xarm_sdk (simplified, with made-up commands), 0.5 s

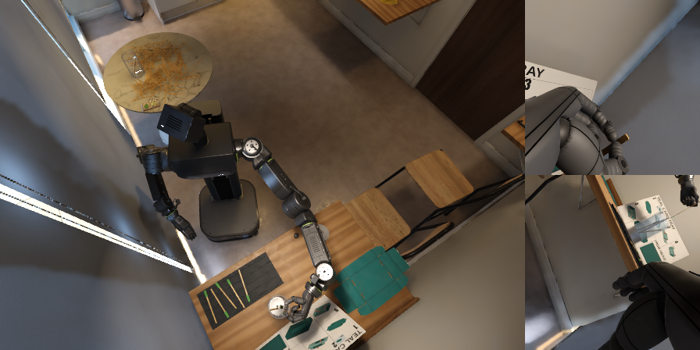R 301 -171 797, 45 4 -89, 56 77 32, 81, tips 13 -10 103, 18 89 104, 3 90 105, -11 90 102, -24 88 86. L 723 245 1153, 3 -99 -15, -100 -4 7, 0, tips 15 -29 90, 16 -43 91, 6 -37 56, -8 -35 50, -18 -34 45. Base. Camera 676 181 2205, -42 5 -91, 13 99 0
right.set_servo_cartesian([300.9, -170.6, 797.3, 160.4, 18.7, 137.4])
right.set_gripper_position(850)
right.move_thumb(12.6, -10.4, 103.3)
right.move_index(17.7, 89.0, 104.3)
right.move_middle(3.3, 89.6, 105.3)
right.move_ring(-10.5, 89.9, 102.2)
right.move_little(-23.6, 87.9, 85.7)
left.set_servo_cartesian([722.7, 245.4, 1153.0, 154.1, -80.4, -61.9])
left.set_gripper_position(0)
left.move_thumb(14.6, -29.5, 90.3)
left.move_index(16.0, -43.1, 91.1)
left.move_middle(5.6, -36.6, 56.0)
left.move_ring(-8.4, -34.7, 49.7)
left.move_little(-18.2, -34.2, 45.2)
base.move(0.0, 0.0, 0.0)

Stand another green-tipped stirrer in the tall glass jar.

right.set_servo_cartesian([300.9, -170.7, 797.3, 160.4, 18.6, 137.4])
left.set_servo_cartesian([717.3, 247.0, 1095.6, 134.2, -79.4, -42.2])
left.set_gripper_position(2)
left.move_thumb(14.6, -33.0, 88.5)
left.move_index(16.1, -41.0, 90.2)
left.move_middle(5.5, -36.5, 56.2)
left.move_ring(-8.5, -34.5, 49.9)
left.move_little(-17.9, -34.2, 45.2)
base.move(-0.1, 0.2, 0.0)
